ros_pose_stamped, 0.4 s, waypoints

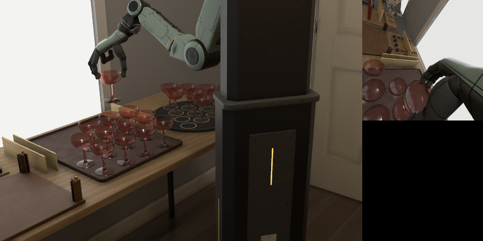R 492 373 1067, 1 1 -100, 14 99 1, 75, tips 20 7 149, 31 101 150, 8 101 150, -13 51 67. Camera -1223 454 1509, 92 -19 -35, -21 -98 -3
pose: {position: {x: 0.4923, y: 0.3735, z: 1.0668}, orientation: {x: 0.069, y: 0.998, z: 0.005, w: 0.003}}
gripper: {position: 0.0751}
thumb: {thumb_x: 0.0196, thumb_y: 0.0066, thumb_z: 0.1490}
index: {index_x: 0.0311, index_y: 0.1010, index_z: 0.1501}
middle: {middle_x: 0.0081, middle_y: 0.1006, middle_z: 0.1496}
ring: {ring_x: -0.0135, ring_y: 0.0513, ring_z: 0.0671}

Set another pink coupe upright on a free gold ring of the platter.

pose: {position: {x: 0.5598, y: 0.2447, z: 1.0407}, orientation: {x: 0.022, y: 1.000, z: 0.001, w: 0.000}}
gripper: {position: 0.0608}
thumb: {thumb_x: 0.0197, thumb_y: 0.0189, thumb_z: 0.1490}
index: {index_x: 0.0305, index_y: 0.0939, index_z: 0.1500}
middle: {middle_x: 0.0080, middle_y: 0.0943, middle_z: 0.1487}
ring: {ring_x: -0.0134, ring_y: 0.0506, ring_z: 0.0676}
